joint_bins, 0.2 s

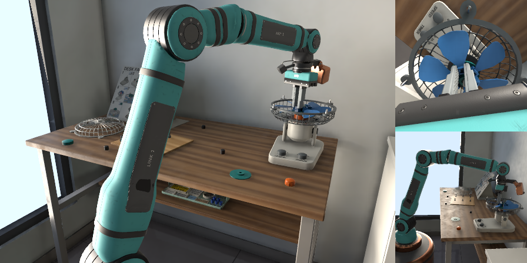R joints 42 15 82 0 83 7, 618 -504 189, -1 1 -100, 76 65 0, 13. Base. Camera -497 -293 441, 94 14 -32, 14 -99 0

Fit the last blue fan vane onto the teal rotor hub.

128 128 128 128 127 128 54 128 128 128
